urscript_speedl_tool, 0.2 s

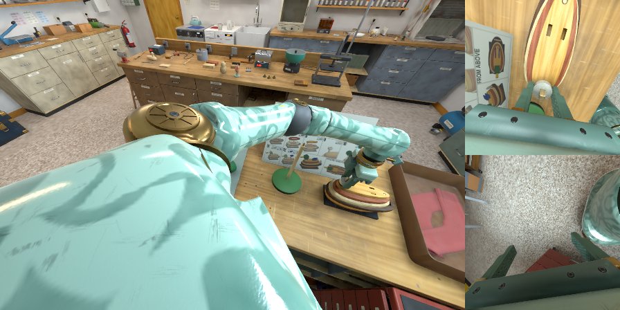R 104 747 -403, -25 89 -38, -25 31 92, 110. L 436 511 319, 0 100 0, -33 0 -95, 35. Base. Head 69 48. Camera 1481, 0 75 66, 100 0 0

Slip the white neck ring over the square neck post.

speedl(in_tool([0.000, 0.000, 0.000, 0.00, 0.00, 0.00]), a=5) # right
rq_move(0) # right
speedl(in_tool([0.004, 0.004, 0.021, 0.00, 0.00, 0.00]), a=5) # left
rq_move(198) # left
set_base([0.000, 0.000, 0.00])
set_head([0.00, 0.00])
